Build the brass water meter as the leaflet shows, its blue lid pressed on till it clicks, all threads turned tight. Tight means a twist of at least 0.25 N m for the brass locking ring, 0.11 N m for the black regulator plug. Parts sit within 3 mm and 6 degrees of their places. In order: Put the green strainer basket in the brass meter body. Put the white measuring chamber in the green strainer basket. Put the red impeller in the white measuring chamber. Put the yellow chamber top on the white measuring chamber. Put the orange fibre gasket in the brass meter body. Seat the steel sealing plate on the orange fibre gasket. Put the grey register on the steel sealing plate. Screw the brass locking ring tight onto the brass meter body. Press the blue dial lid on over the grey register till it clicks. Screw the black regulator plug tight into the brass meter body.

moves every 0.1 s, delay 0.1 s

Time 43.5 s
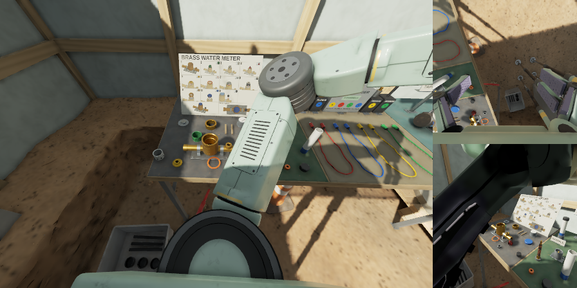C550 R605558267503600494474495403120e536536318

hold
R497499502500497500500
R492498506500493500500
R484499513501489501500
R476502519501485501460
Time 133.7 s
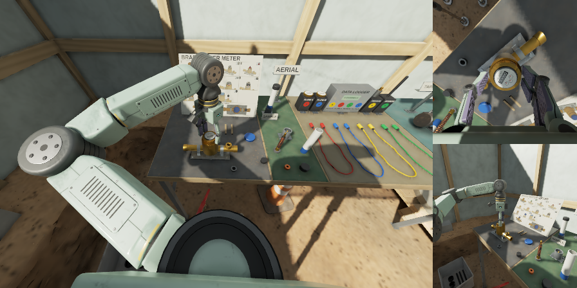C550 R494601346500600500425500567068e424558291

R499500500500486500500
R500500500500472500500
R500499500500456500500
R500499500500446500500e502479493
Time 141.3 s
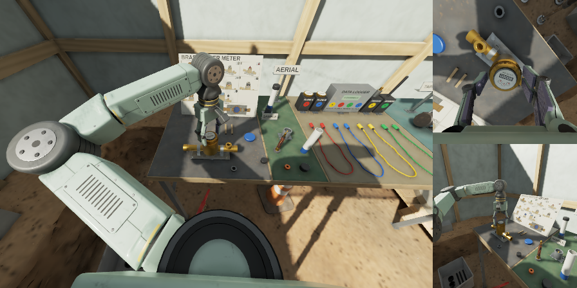C550 R494601346500600500424500435068e424555290

R500496500
R500491500
R500485500501496500500
R501483501500491500500
R506485504500487500500
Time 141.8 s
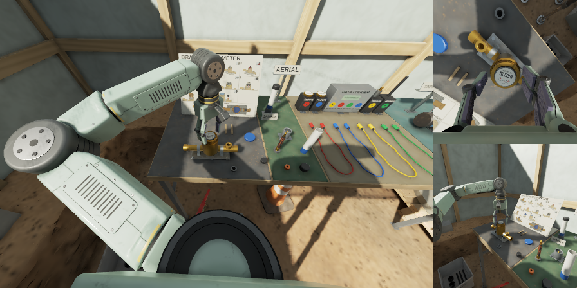C550 R494597346500600500425500433068e425553290

R514489507500484500503
R523496511500482500500
R529501513500482500500
R534507516500482500500e523488524
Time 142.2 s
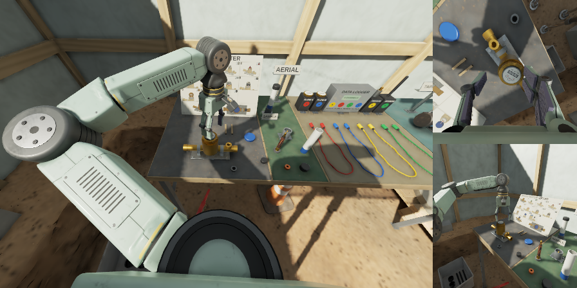C550 R499593348500600500442500419071e429547294

R538510518501482500500e527489527
R539514519501482500500e528494528
R541516519500482499500e530497529
R539518519500483499500e530500527
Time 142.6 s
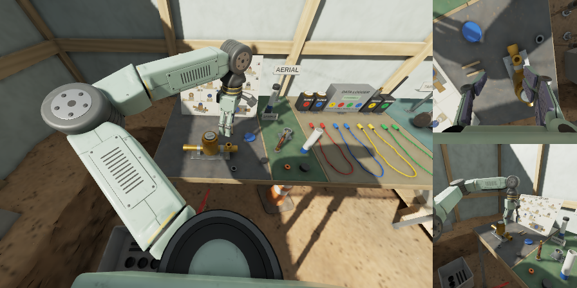C550 R514597355499600500464500407071e440544305

R539519519501482500500e531502527
R536521517501482500500e530504524
R534521516501482499500
R528521514501483499500
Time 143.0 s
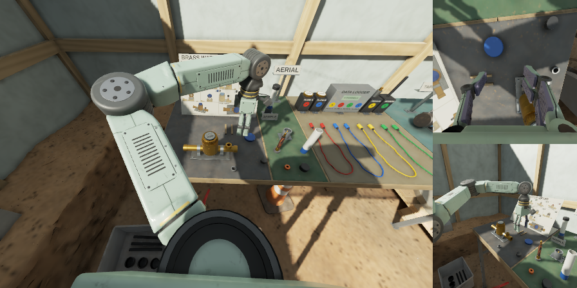C550 R530604363499600500489499401071e453544316

R522520511501483500500
R516520508500485500500
R510518505500488500500
R504513502501493499500
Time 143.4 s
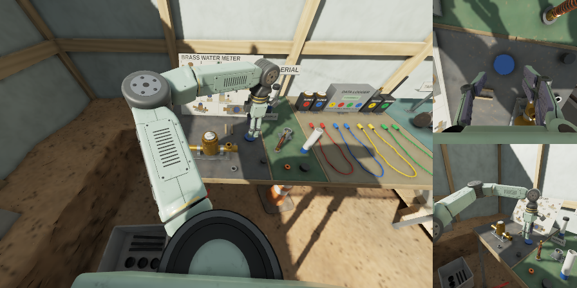C550 R540614368499600499515499401071e463547323

R501509500
hold
R500502500
hold
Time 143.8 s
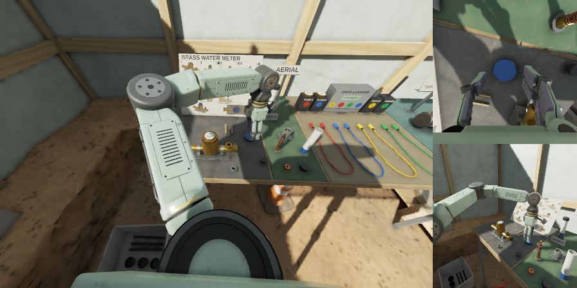C550 R541617368500600500519500402071e462548323

hold
R501503500
R501508500
R501513500
R500516500
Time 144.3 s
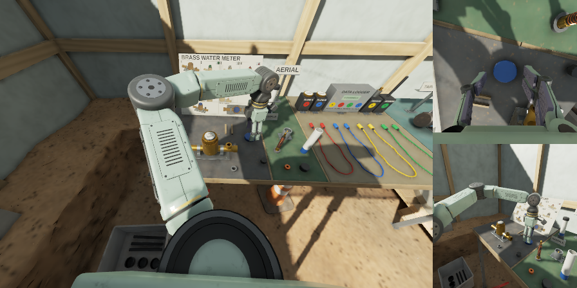C550 R541619368500600500519500402071e463549323

R500513500
R500507500
R500502500
hold
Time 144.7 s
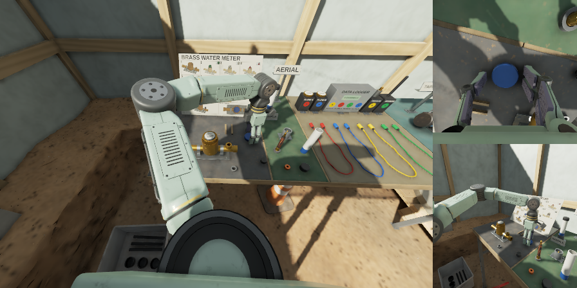C550 R541623368500600500519500402071e463551324

R500500500500500500473
hold
hold
hold
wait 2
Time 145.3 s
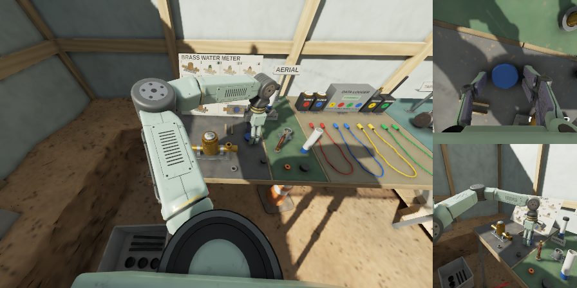C550 R541623368500600500519500402069e463551324

hold
hold
hold
hold
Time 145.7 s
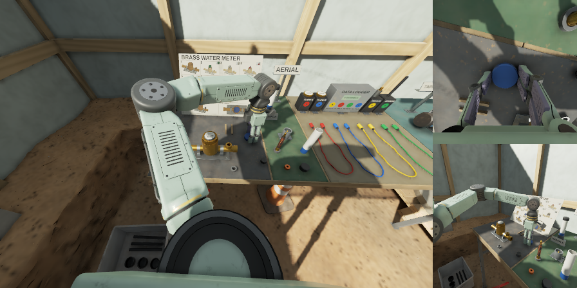C550 R541623368500600500519500402052e463551324

hold
R500500500500500500490
hold
hold
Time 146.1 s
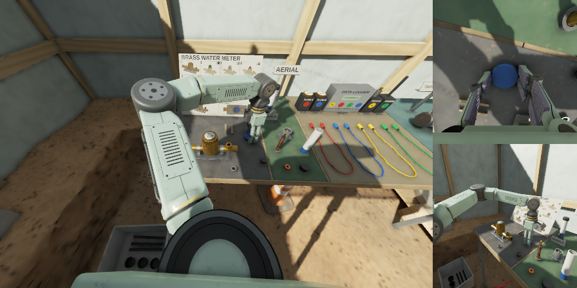C550 R541623368500600500519500402051e463551324

hold
hold
R500495500
R498488499
R493479497500496500500
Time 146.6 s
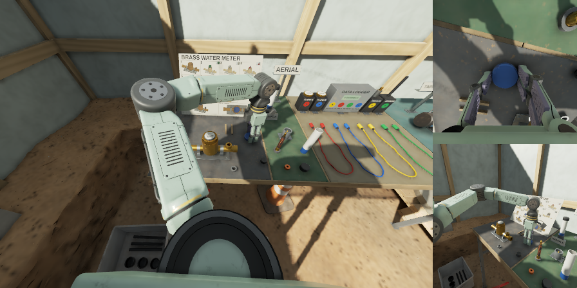C550 R541622368500600500519500402051e463551324

R485473493500491500500
R475469488499487500500e478489484
R467469485499484500500e470496480
R461469483499482500500e467496476
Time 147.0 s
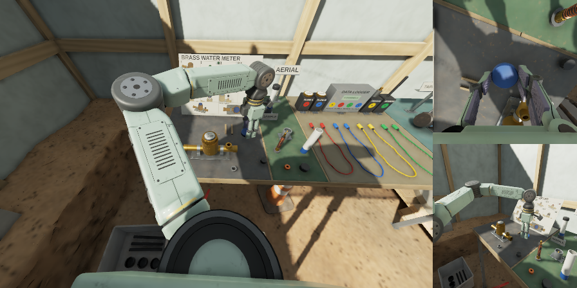C550 R534611364500600500532500405051e457546319

R460471481499482501500e466501475
R457471480499482501500e466498471
R457474480499483501500e468495468
R456476480499483501500e471489464
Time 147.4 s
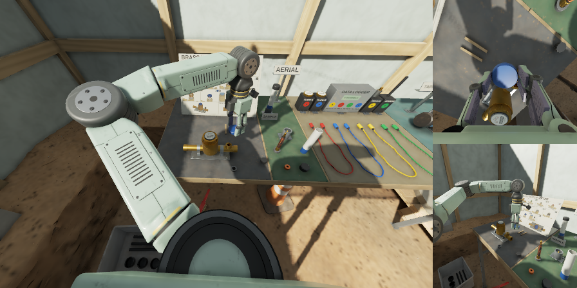C550 R517599357500600500555500416051e443545309

R458479480500483500500
R461484482499482500500
R465489484499482500500
R474498488499485501500
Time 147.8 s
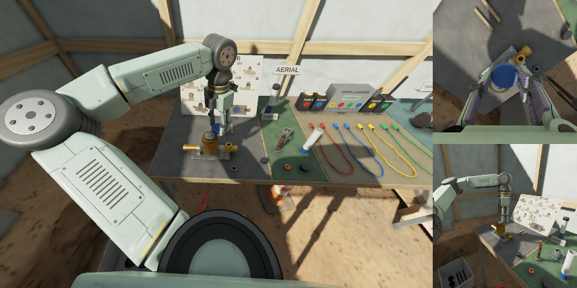C550 R500591349501600500573500432051e432541294

R481505491500489501500
R490509495500494500500
R497509499
R500506500
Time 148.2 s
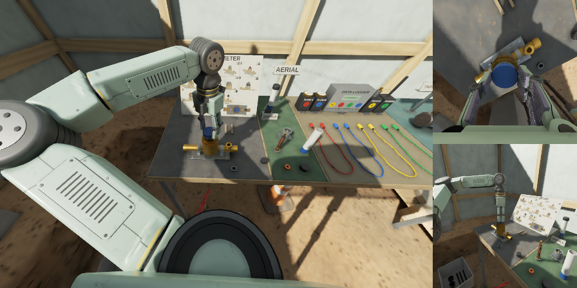C550 R494593346500600500582500443051e427541286

hold
hold
hold
R500502501
R500504501
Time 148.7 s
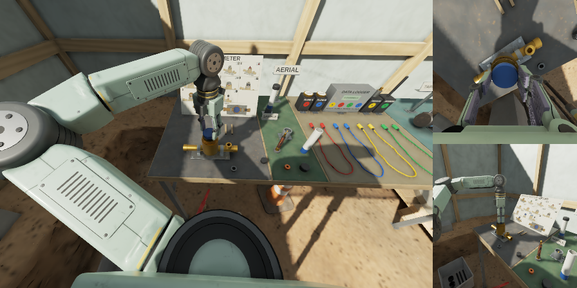C550 R494594346500600500582500443051e427542286

R500505501
R500505500
R500504500
R500504500
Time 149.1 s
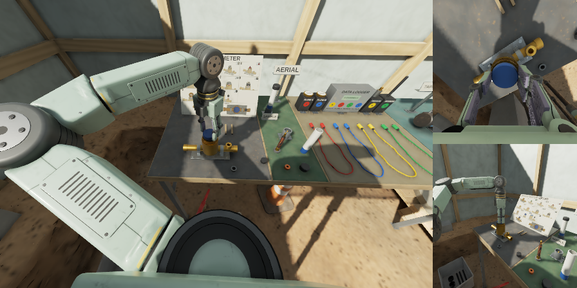C550 R494596346500600500582500443051e426542286

hold
hold
hold
R500504500
R500507500
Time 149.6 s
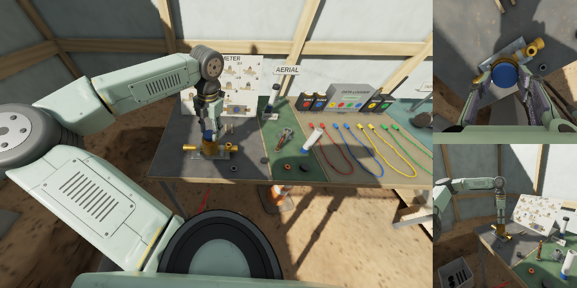C550 R494597346500600500582500443051e426543286

R500510500
R500513500
R500514500
R500515501
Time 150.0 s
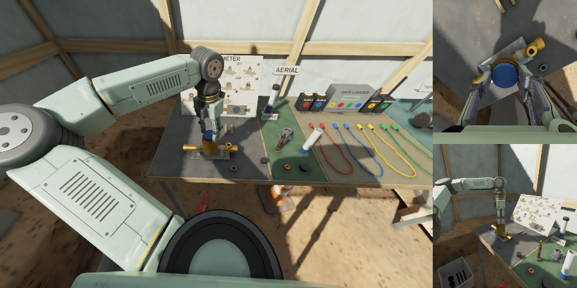C550 R494597347500600501582500443051e426543287

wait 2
R499512500
R500508500
R500503500
R500499500
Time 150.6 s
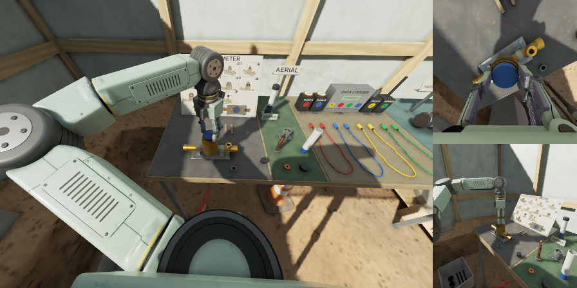C550 R494597346500600501582500443051e426543286

R500498500
hold
hold
R500497500499500500512
hold
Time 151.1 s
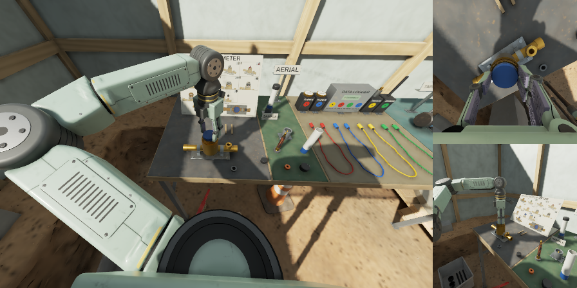C550 R494597346500600500582500443051e426543286

R500498500
R500501500500500500500
hold
hold
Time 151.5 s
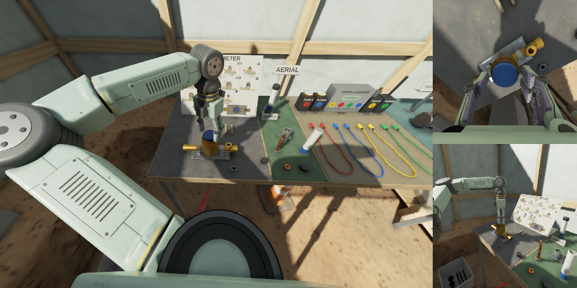C550 R494596346500600500582500443063e427542286

R500500500
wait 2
R500496500
R500491500500499500500
R503488499500495500500
R508489498500491500500e503499505
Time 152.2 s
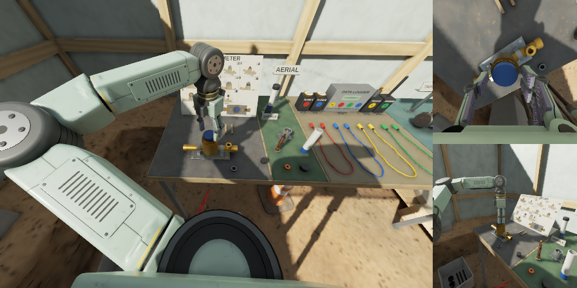C550 R494595346500600500582500443063e427542286

R516494496500486500500e505504512
R524500494500482500486e508501514
R533504492500481500500e512497517
R539506490500480500500e514502523
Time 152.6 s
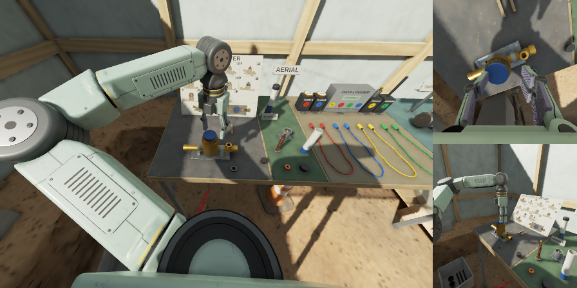C550 R499592345500600500591500459062e429541289

R542509490500480500500e517504527
R542511490500481500500e519509530
R544512489500481500500e522505529
R543513489500480499500e524501526
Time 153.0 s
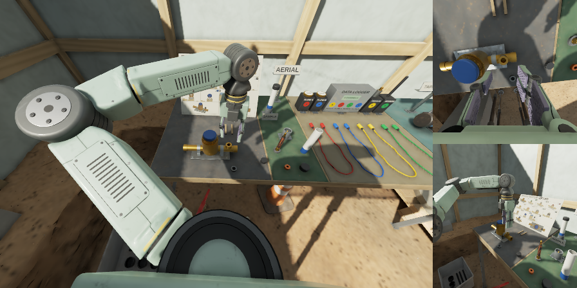C550 R516595341499600500599501485049e436542300

R542515489500480499500e525506528
R541516490500481499500e527508528
R540518490500480500500e530502525
R537518491500480500500e528504522
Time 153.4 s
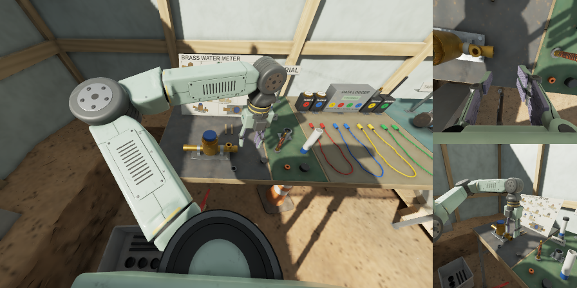C550 R533601336500600500599500512049e447545311

R531517492500481499500e523513521
R526518493500481499500e520512518
R518517496500483499500e515506511
R512516497501487500500
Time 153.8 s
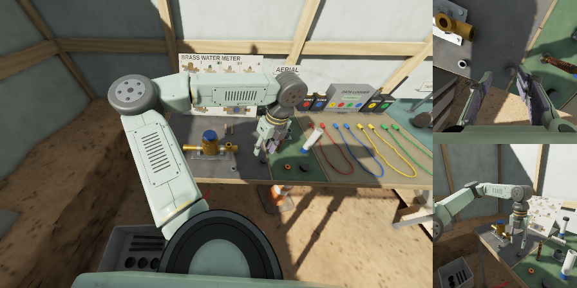C550 R547609332500600500591501542049e459548321

R505513499500492500500
R501508500
R500504500
hold
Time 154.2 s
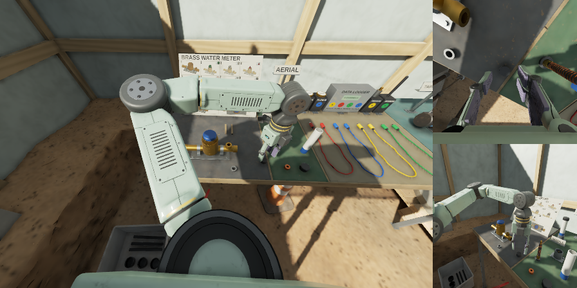C550 R549614332499600500586501551049e460548322

R500500500
hold
hold
R500504500
R500509500
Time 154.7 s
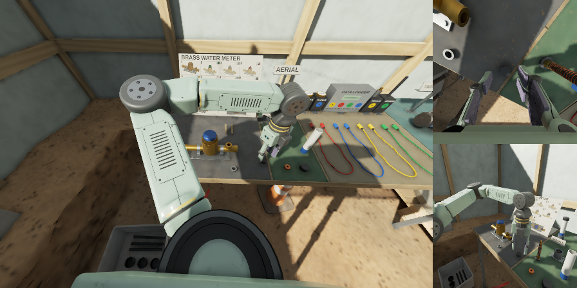C550 R549614332500600500586500550049e460548322

R500514499
R500516499
R500513500
R500508500
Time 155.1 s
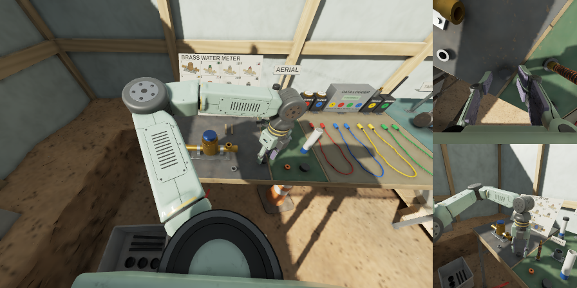C550 R549619332500600500586500550049e460550322

hold
hold
hold
R500500501500500500470
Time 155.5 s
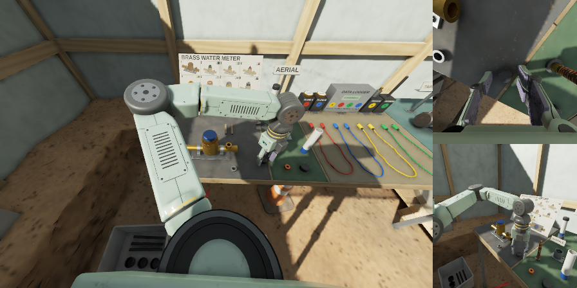C550 R549621332500600500586500550049e460551323

hold
hold
hold
hold
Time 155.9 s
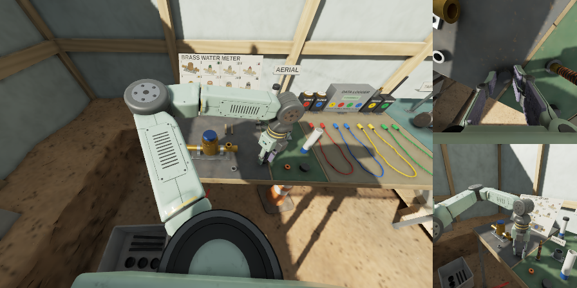C550 R549621332500600500586501550029e460551323

hold
hold
R500500500501500500494
hold
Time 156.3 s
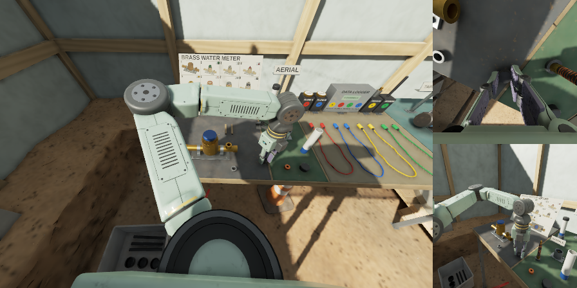C550 R549621332500600500586501550024e460551323

hold
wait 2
R500494500
R499489500
R496484501500496500500
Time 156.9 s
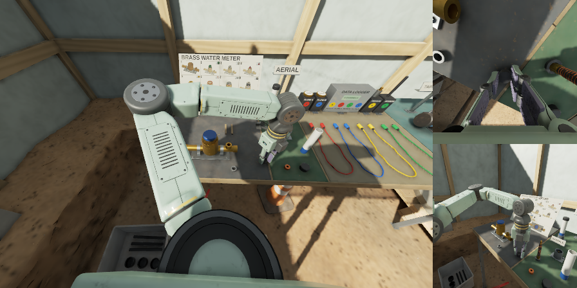C550 R549620332500600500586500550024e460551323

R490483503499492500500
R481480506499488500500
R472480509500485500500
R464480513500483500500
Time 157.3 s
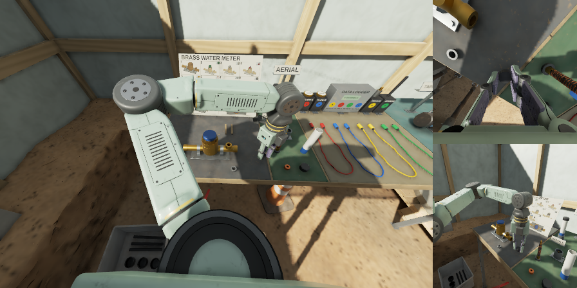C550 R544612334500600500579500561024e454546317

R458480515500483500500e469494474
R455481516500483500500e469497473
R457485515500484500500
R462490513500484501500
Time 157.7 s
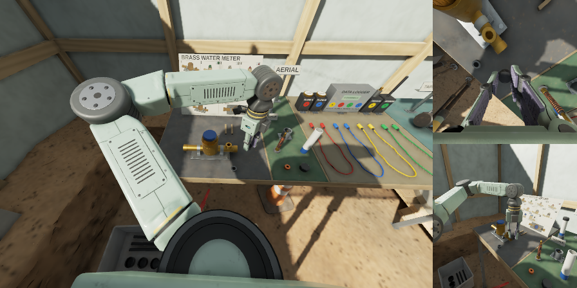C550 R529605339501600500565499576024e444544309

R467493512500484501500
R473498509500486501500
R480504507500489500500
R489507504500494500500
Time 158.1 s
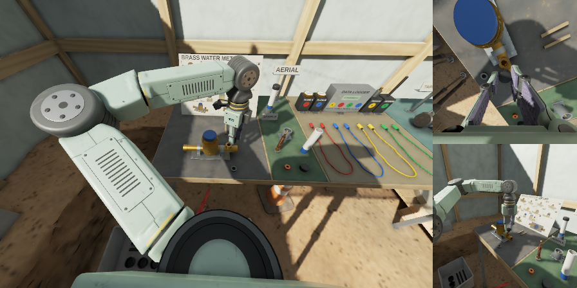C550 R514602344500600500545500589024e435543299

R497508502
hold
hold
R500500500
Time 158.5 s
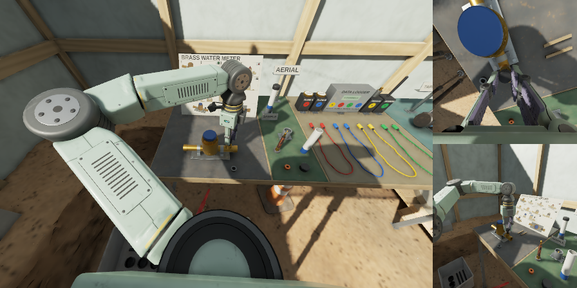C550 R513605345500600500542500591024e435544299

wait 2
R500503500
R500505500
R500506500
R500505500
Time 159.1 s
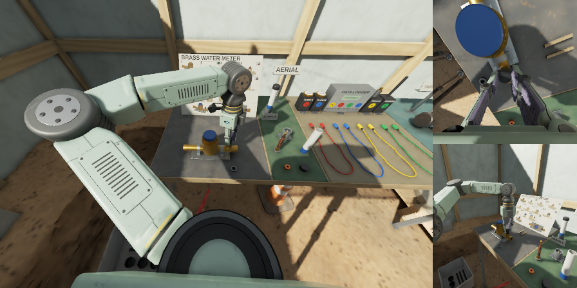C550 R513606345500600500542500591024e435544299

R500505500
R500504500
R500503500
hold
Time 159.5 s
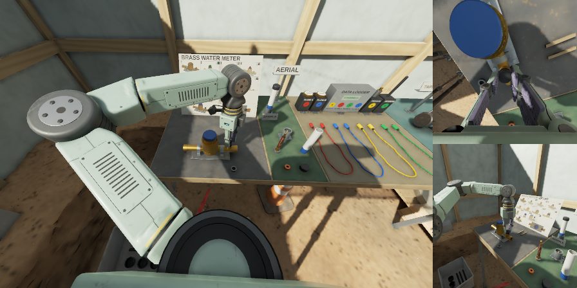C550 R513608345500600500542500591024e435545300

hold
R500501500500513500500
R500501500500527500500
R500501500500542500500
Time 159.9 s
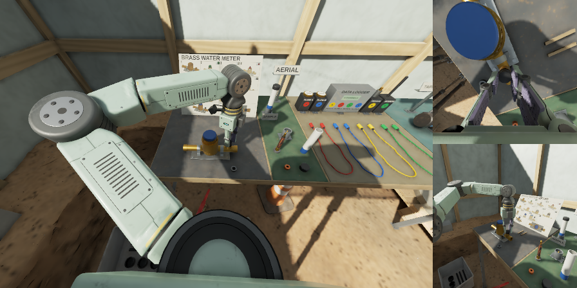C550 R513608345500600500557500582024e434547300

R500501500500551500500e497520506
R500501500500555500500
R500501500500556500500
R500501500500557500500
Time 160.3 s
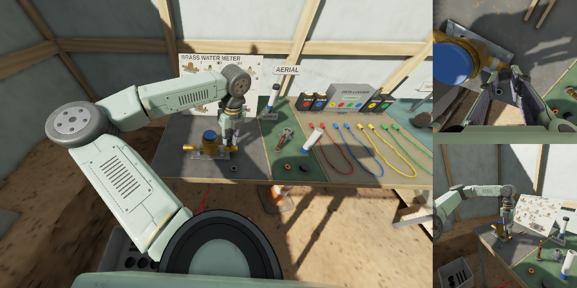C550 R513608345500600500597500523024e433554302

R500501500500557500500
R500501500500556500500e500520506
R500501500500557500500
R500501500500556500500e501501501
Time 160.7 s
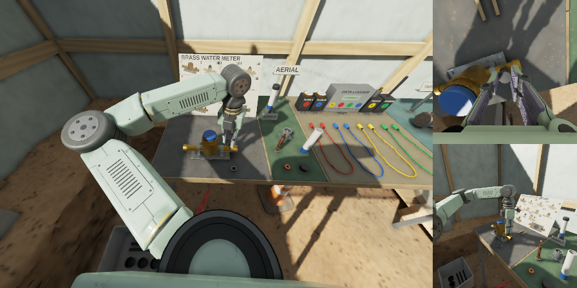C550 R513608345500600500585500447024e433561305

R500501500500557500500
R500501500500556500500
R500501500500555500500e500497499
R500501500500556500500
